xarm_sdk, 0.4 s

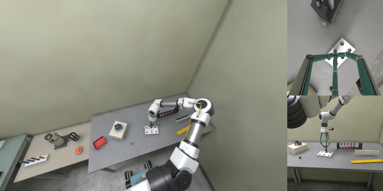R 449 -271 91, 0 0 -100, -99 11 0, 12, tips 0 -10 199, 12 7 199, -11 6 199. Base. Camera 67 -37 1061, 62 -23 -75, -36 -93 0
arm.set_servo_cartesian([449.4, -270.6, 91.3, -179.8, 0.1, -96.1])
arm.set_gripper_position(57)
arm.move_thumb(0.0, -10.4, 198.7)
arm.move_index(11.7, 7.1, 198.8)
arm.move_middle(-10.9, 6.4, 199.0)
base.move(0.0, 0.0, 0.0)

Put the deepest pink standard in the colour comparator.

arm.set_servo_cartesian([462.0, -327.8, 137.7, -179.8, 0.1, -96.1])
arm.set_gripper_position(0)
arm.move_thumb(0.0, 0.2, 194.7)
arm.move_index(-3.0, -2.0, 192.2)
arm.move_middle(4.7, -2.6, 192.4)
base.move(0.0, 0.1, 0.0)
